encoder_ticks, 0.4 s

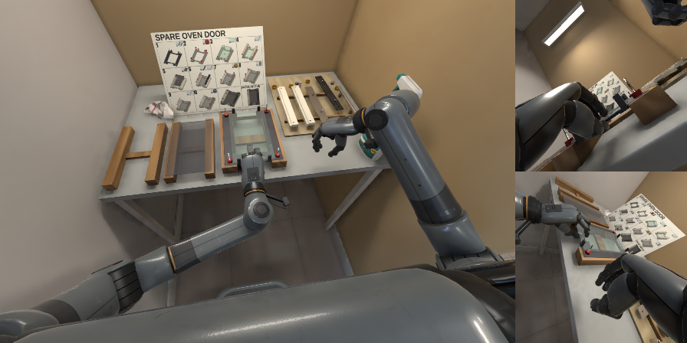R joints 3 43 3 124 62 -84 -18, 499 -281 65, 0 0 -100, 71 70 0, 26, tips 17 26 123, 25 68 125, 6 68 125, -13 40 66. L joints 22 17 -69 86 -70 -70 104, 544 -58 9, 82 0 -58, -58 0 -82, 8, tips 17 -38 124, 25 -62 125, 6 -63 125, -13 -42 59. Torso joints 621. Base. Camera 122 -11 535, 57 -8 -82, -14 -99 0
2086,2533,2078,3456,2756,1094,1844,26,17,26,123,25,68,125,6,68,125,-13,40,66,2295,2241,1264,3024,1249,1257,3228,8,17,-38,124,25,-62,125,6,-63,125,-13,-42,59,621,0,0,2048

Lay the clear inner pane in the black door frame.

2086,2533,2078,3456,2756,1094,1844,26,17,26,123,25,68,125,6,68,125,-13,40,66,2302,2245,1256,3026,1260,1252,3227,14,17,-34,123,25,-65,125,6,-66,125,-14,-42,58,620,0,0,2048
